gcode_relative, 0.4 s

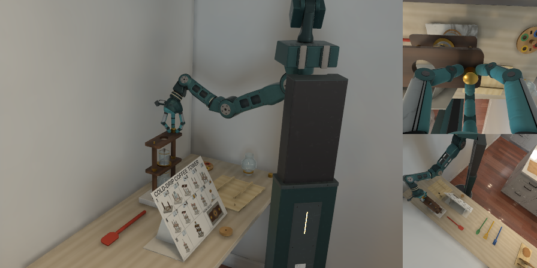R 436 462 330, 0 0 -100, 41 -91 0, 25, tips 0 -21 151, 18 10 151, -19 11 151. Base. Camera -1635 703 1094, 92 -17 -35, -17 -98 3

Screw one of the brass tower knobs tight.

G91 G1 X0.2 Y-0.5 Z-0.2 A0.0 B0.1 C14.9 S7.1
M100 (thumb) 0.0 7.5 -3.3
M100 (index) -9.3 -5.2 -4.9
M100 (middle) 12.3 -6.6 -6.4
